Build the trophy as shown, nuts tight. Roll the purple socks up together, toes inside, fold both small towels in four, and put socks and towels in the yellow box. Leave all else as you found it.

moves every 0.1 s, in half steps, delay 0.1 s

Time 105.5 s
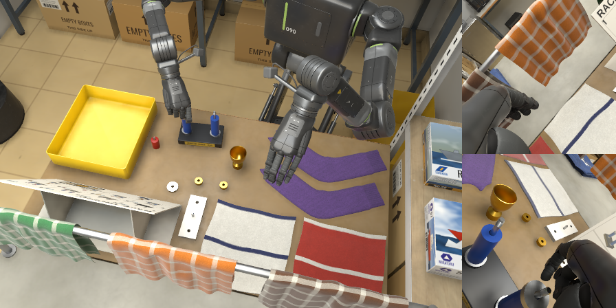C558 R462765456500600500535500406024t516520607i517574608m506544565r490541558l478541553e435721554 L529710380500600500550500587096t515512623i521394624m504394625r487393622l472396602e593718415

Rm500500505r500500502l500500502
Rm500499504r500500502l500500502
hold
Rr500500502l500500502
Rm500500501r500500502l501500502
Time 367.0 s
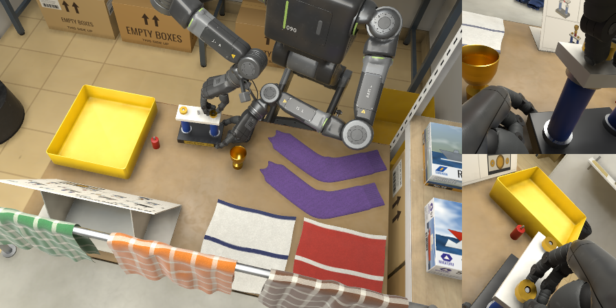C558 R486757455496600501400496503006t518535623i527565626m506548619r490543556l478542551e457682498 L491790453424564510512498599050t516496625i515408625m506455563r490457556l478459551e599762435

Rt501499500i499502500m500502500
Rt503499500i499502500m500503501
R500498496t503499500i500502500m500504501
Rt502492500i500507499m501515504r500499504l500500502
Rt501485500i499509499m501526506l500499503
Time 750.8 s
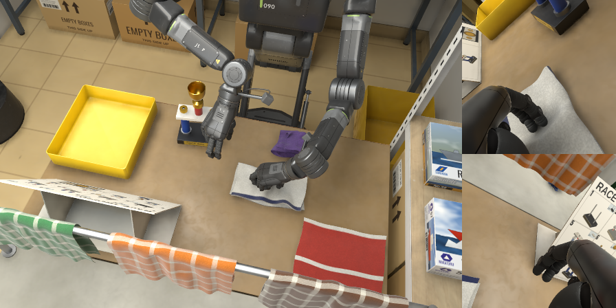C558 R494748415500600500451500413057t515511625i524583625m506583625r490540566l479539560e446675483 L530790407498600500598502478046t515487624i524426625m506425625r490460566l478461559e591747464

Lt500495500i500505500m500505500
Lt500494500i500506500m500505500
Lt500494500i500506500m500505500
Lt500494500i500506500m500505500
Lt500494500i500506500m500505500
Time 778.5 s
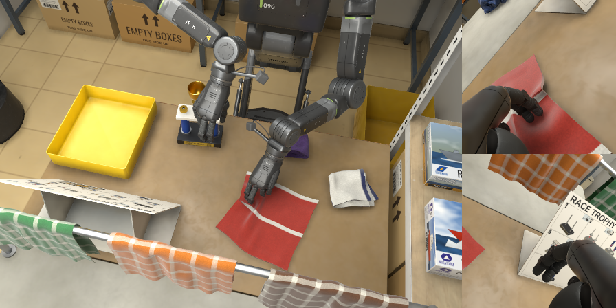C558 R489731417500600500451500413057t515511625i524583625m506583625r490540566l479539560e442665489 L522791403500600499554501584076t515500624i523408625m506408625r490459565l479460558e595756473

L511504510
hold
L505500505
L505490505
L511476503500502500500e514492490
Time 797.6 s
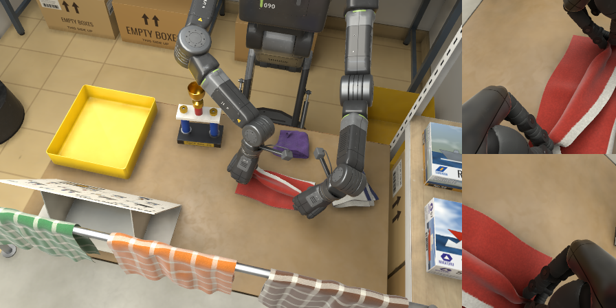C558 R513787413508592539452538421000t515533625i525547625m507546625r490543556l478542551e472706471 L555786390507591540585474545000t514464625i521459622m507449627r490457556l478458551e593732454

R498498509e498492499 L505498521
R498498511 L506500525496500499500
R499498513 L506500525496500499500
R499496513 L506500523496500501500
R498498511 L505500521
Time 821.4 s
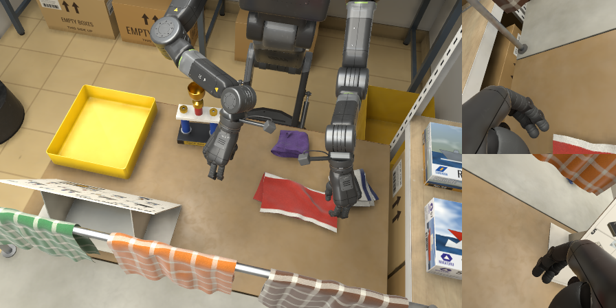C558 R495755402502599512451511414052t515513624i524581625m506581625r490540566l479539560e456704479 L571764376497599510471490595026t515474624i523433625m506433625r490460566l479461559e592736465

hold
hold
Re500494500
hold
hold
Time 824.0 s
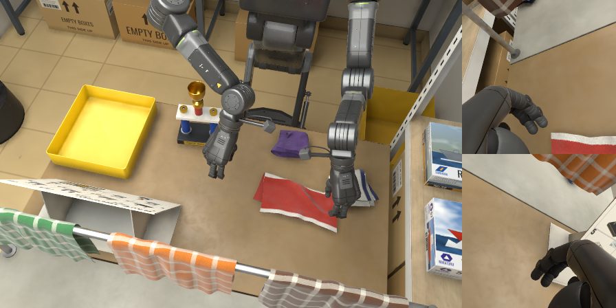C558 R495755402502599512451511414040t515520624i523575625m506575625r490540566l479539559e458676475 L571765378498600509482491598037t515479624i523427625m506427625r490460566l479461559e598738467

R510504508498496499500t500498500i500500501m501500500 L504512524496534501500
R521512511496490499500 L502512524496534501500
R531520517494486499500m500501501 L504512524496534501500
R542526521492482500500 L502512524496534501500
R547528524492480500500 L504512524496534501500
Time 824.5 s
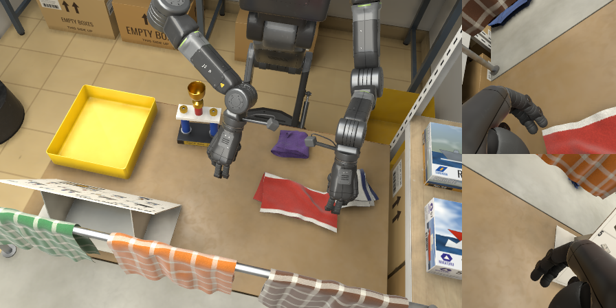C558 R499757403502600510456509411039t515520624i524574626m507574625r490540566l479539559e458677475 L572769383500600506510494599037t515479624i523427625m506427625r490460566l479461559e607743472

R549528523492480500500 L502514524498534500500
R546530522492480500500 L504512524498534500500
R546532522492482500500 L503512522497534503500
R546532520494482499500e508536498 L504512524497534503500
R545532518494482499500 L502512524496534501500
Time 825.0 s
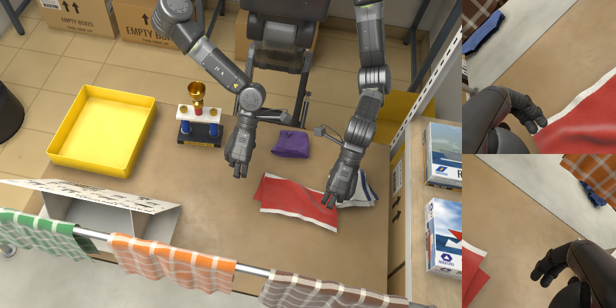C558 R511765408500600503471503404040t515519624i524574626m506574626r490540566l479539559e460682474 L573773388501600503539497592037t515479624i523427625m506427625r490460566l479461559e615745476

R545534516494482499500 L502512524496534501500
R545534514494484499500 L502516524498534500500
R542536512496486501500 L504518524498532500500
R542536510496486501500 L501520522499528502500
R539536509496486499500 L499522523499524502500
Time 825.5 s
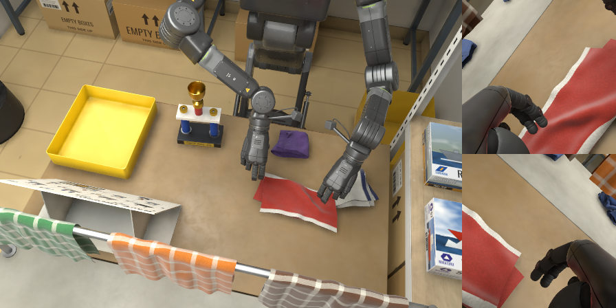C558 R523774411500600498485498401040t515519624i524574626m506574626r490540566l479539559e465690473 L574777394501600500564499577037t515479624i523427625m506427625r490460566l479461559e621745480

R535532508496488499500 L496520519499522502500
R527526508496490501500e513536503 L497518515498518500500
R520520507498492500500e509536504 L499516513498514500500
R509520504 L498520511
R502524501 L498524507
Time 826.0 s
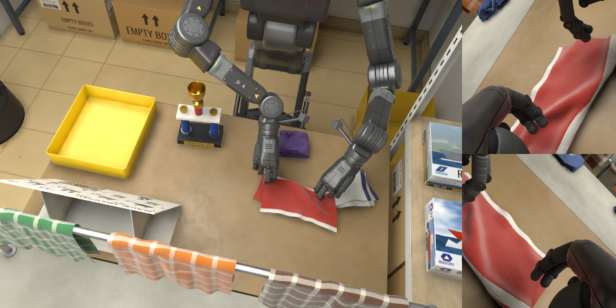C558 R531782412499600496495496400040t515519624i524574626m506574626r490540566l479539559e469698473 L574782398499600499576501564037t515479624i523427625m506427625r490460566l479461559e624746482

R499526502 L499524502
R499524502 L498522500
R499518502 L498518500
R499514502 L499514502
R499508502 L499506502
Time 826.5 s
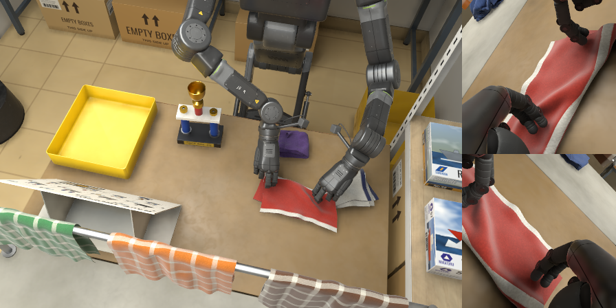C558 R531788412500600496496496400040t515519624i524574626m506574626r490540566l479539559e471703474 L574788398499600499577501564037t515479624i523427625m506427625r490460566l479461559e623747483

hold
hold
L499498502
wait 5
Rt500504501i500493500m500494500 L499498502499500502500t500494500i500504500m500505500
L499500502
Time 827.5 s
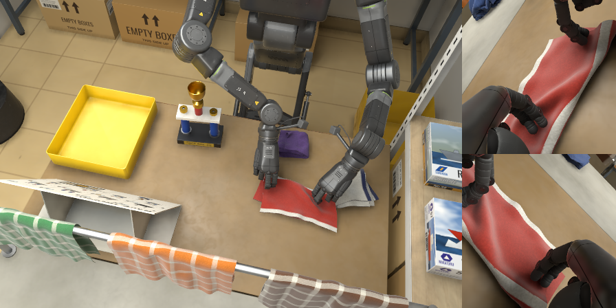C558 R531789412500600496496496400040t515519624i523574626m506574626r490540566l479539559e471704474 L574790398499600499577502564037t515479624i523427625m506427625r490460566l479461559e623747483

Rt500504500i500493499m500494499 L499500502499500502500i500504500m500505500
Rt500505500i500493500m500494500 L499500502t500496500i500505500m500505500
R499500502t500505500i500494500m500495500 Lt500496500m500505500
Rt500505500i500495500m500495500 Lt500496500i500505500m500505500
Rt500505500i500493500m500495500 Lt500496500i500505500m500505500
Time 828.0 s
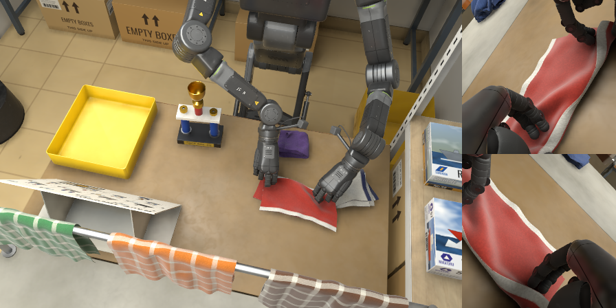C558 R531790412500600496496496400022t515527625i524563626m506564626r490540566l479539559e471704474 L573790398497600498577503564022t515471624i524434625m506435625r490460566l479461559e623748484

Rt500505500i500494500m500495500 Lt500496500i500505500m500505500
Rt500505500i500493500m500495500 Lt500495500i500505500m500505500
Rt499505500i500493500m500494500 Lt500495500i500505500m500505500
Rt499506500i500493499m500495500 Lt500495500i500506500m500506500
Rt500506500i500492498m500494500 Lt500495500i500506500m500506500
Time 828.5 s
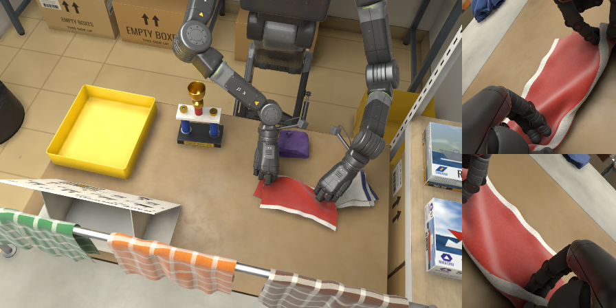C558 R531790412500600496496496400007t515533625i524554627m506557626r490540566l479539559e471704474 L573790398497600498577503564009t515466625i524441626m506441626r490460566l479461559e623748484

Rt500507499m500494499 Lt500494499i500506499m500506499
Rt500508499m500494499 Lt500493499i500507499m500507499
Rt500504499i498498499m500493499 Lt500492499i500507499m500507499
Rt500510497i498495498m500496498 Lt500497499m500502499
Rt502523492i496489496m499490494r500501498l500500498 Lt500494499i499506499m500504498
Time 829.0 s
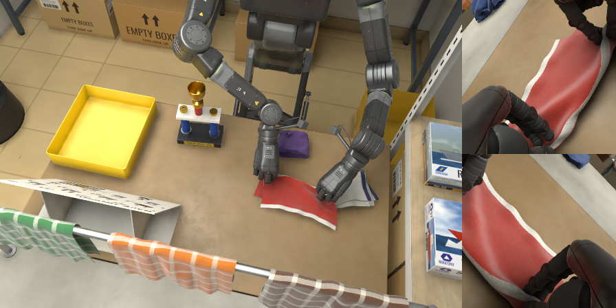C558 R531789412500600496496496400002t515534626i525551626m507551627r490540566l479539559e471704474 L573790398497600498577503564003t516465626i525447626m506446627r490460566l479461559e623748484

Rt503534485i495484493m498486491r500500497l500500497 Lt501481494i497507497m499510495r500500499l500500499
Rt504538482i494482492m498483490r500500497 Lt502470488i495512494m499515492r500500497l501500497
Rr500500497l501500497 Lt504461481i495515492m498520489
Ri497481491r500500497 L499500502r500500497l501499497
Rt505537482r500500497l501501498 Li498510495r500500497l501499497
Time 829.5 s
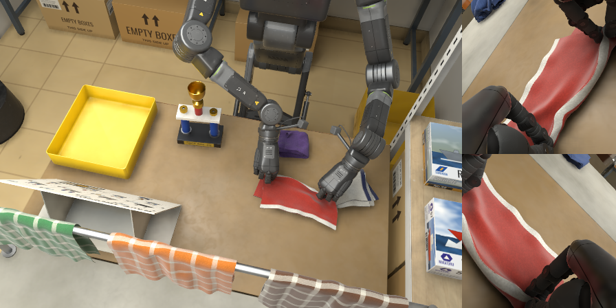C558 R531790412500600496496496400000t514536625i522550626m506551626r490540562l479539556e471704474 L573790398497600498577503564000t516462625i521456623m508448626r490460563l479461557e623748484

Rr500500497l500500498
Rl500500498 Lr500500497l500500498
R499496502r500501497l500500498 L499496502i498511494l500500498
R499492502 L499492502r500499497l500500498
R498484500l500501499 L499486502l500499498
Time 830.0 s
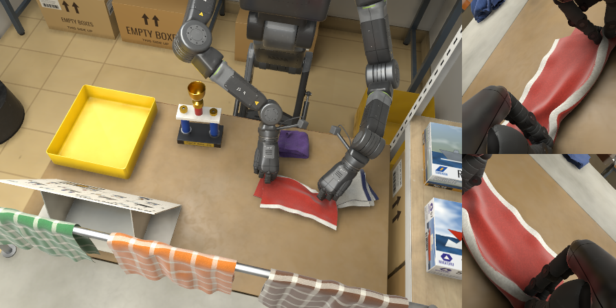C558 R531789412500600496496496400000t515536625i524550626m506551626r491540558l479540552e471704474 L573790398498600498577503564000t515462625i521455624m506448626r490460559l479460553e623748484

R498478500r499501499 L499478502500500498500
R497472503502500500500l500501499e495476495 L497470503r499499499
R495468503r499501499l500501499 L497464503l500499499
R493464504502500500500r500502499 L497462505502500500500r499499499
R493462504502500500500l500501500 L495462505r500499499
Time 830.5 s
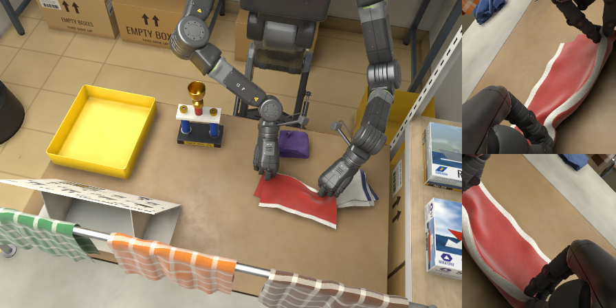C558 R531784412500600497496497400000t515536625i524550626m506551626r490542556l478541551e470700473 L573784398498600498577503564000t515462625i521455623m506448626r490459557l478459551e624747483

R491464504 L494464508r500498499
R491464504502500500500 L492464510500500498500
R489466505 L493464512
R487468507 L491466513
R487472507 L492470510
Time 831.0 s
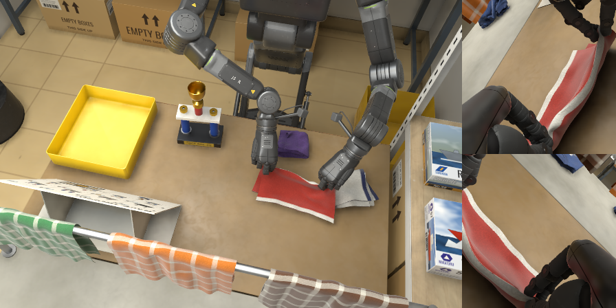C558 R529775413500600498496498400000t515536625i524550626m506551626r490543556l478542551e466695473 L572776400499600499577502564000t515462625i521455623m506448626r490457556l478458551e625745482

R491476506e492480500 L492474508
R493480504 L494480508
R495484503 L495486505
L499492504
L499494502
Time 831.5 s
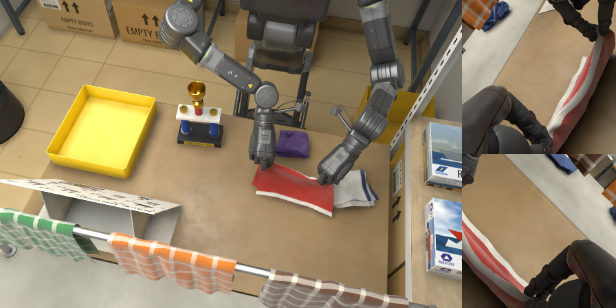C558 R527771414500600498496498400000t515536625i524550626m506551626r490543556l478542551e463691474 L571771402499600499577502564000t515462625i521455623m506448626r490457556l478458551e625745481

hold
hold
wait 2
R497492505 L497492505
R496488507 L495486505
R494480510 L493480506
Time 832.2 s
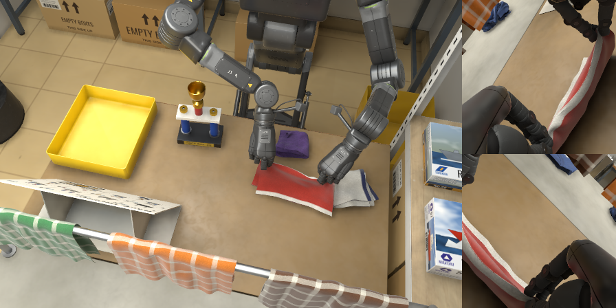C558 R527770414500600498496498400000t515536625i524550626m506551626r490543556l478542551e463690474 L570770402499600499577501564000t515462625i521455623m506448626r490457556l478458551e625745481

R493476512 L491476506
R491470514 L490472509
R490468519 L490468511
R491468523 L492468516
R490472527 L491472523502500501500
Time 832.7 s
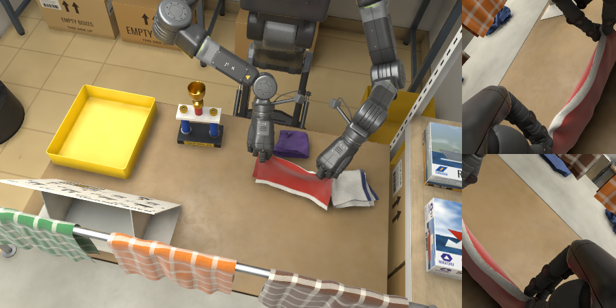C558 R525764417500600498496498400000t515536625i524550626m506551626r490543556l478542551e459687475 L568764403499600498577502564000t515462625i521455623m506448626r490457556l478458551e625744480

R492480533502500500500e483478506 L493480531504500501500
R492486537504500499500 L494484534504500499500
R495492540506500499500 L495490538503500497500
R498494542506500499500 L495492540506500499500
R495496540506500499500 L495496538506500499500
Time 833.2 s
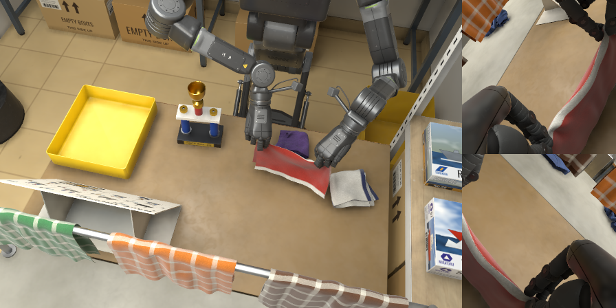C558 R524760426501600501496501400000t515536625i524550626m506551626r490543556l478542551e455683476 L567760411500600501577499564000t515462625i521455623m506448626r490457556l478458551e627744481

R496496536 L496496534504500499500
R497498532504500499500 L496498528504500499500
R498498525504500501500 L497498523e498506511
R498498517 L498498519e496506507
R499498513502500500500 L499496513502500500500
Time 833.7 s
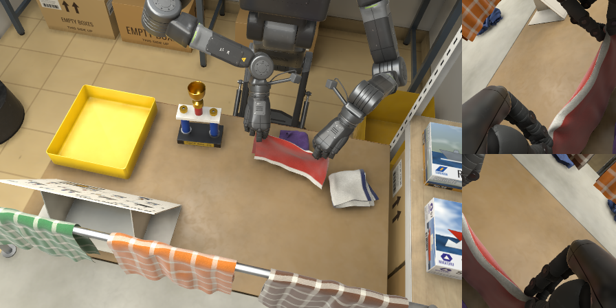C558 R523760433501600504496504400000t515536625i524550626m506551626r490543556l478542551e452683478 L567760418500600505577497564000t515462625i521455623m506448626r490457556l478458551e628746484

hold
hold
L499498502
hold
hold
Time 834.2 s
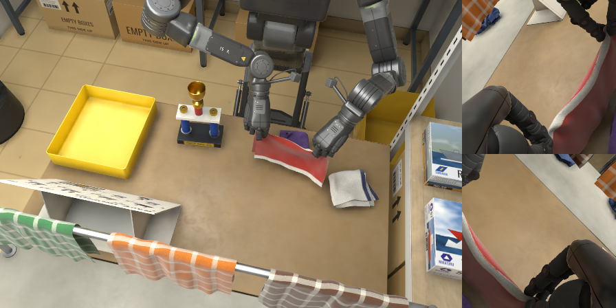C558 R523760434502600505496505400000t515536625i524550626m506551626r490543556l478542551e452683478 L567760419500600506577496564000t515462625i521455623m506448626r490457556l478458551e628746485

hold
hold
hold
hold
hold
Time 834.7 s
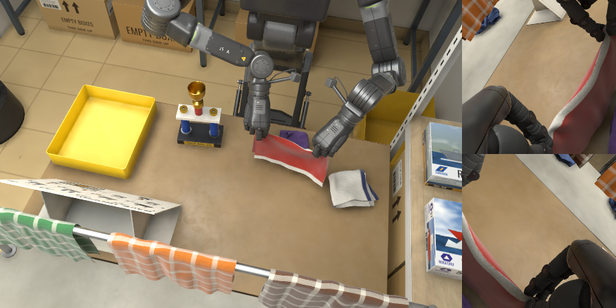C558 R523760434502600505496505400000t515536625i524550626m506551626r490543556l478542551e452683478 L567760419500600506577496564000t515462625i521455623m506448626r490457556l478458551e628746485

hold
hold
hold
hold
hold
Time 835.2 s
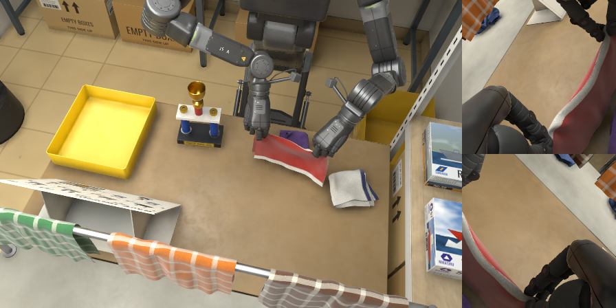C558 R523760434502600505496505400000t515536625i524550626m506551626r490543556l478542551e452683478 L567760419500600506577496564000t515462625i521455623m506448626r490457556l478458551e628746485

hold
hold
hold
hold
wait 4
R498500499502500500500 L498500499502500500500
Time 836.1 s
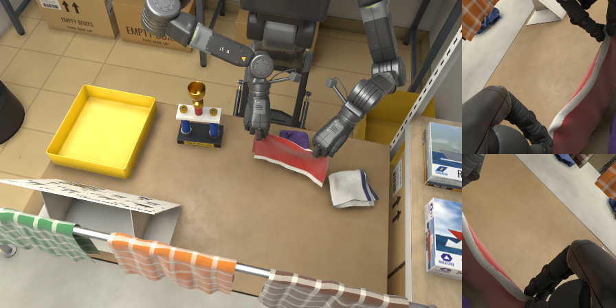C558 R523760434502600505496505400000t515536625i524550626m506551626r490543556l478542551e452683478 L567760419500600506577496564000t515462625i521455623m506448626r490457556l478458551e628746485

R496504493504500499500 L496504493504500499500
R494508485506500499500 L494508485506500499500
R495510479510500498500 L495510479510500498500
R494514475512500497500e509504496 L494514475512500497500
R493516471514500497500e509504496 L493516471514500497500
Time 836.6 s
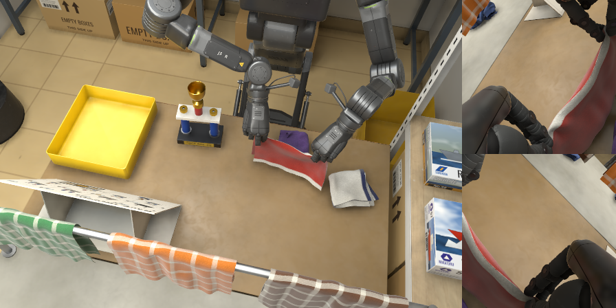C558 R523762430503599510496510401000t515536625i523550626m506551626r490543556l478542551e452684477 L566762416501599511577492563000t515462625i521455623m506448626r490457556l478458551e626745482

R491518469514500497500i495483492e511510495 L491518469512500497500
R491520469512500497500e511512495 L491520469512500497500
R493522471510500498500 L493520471510500498500
R493524473510500498500 L493522473510500498500
R494522475508500498500 L494522475508500498500
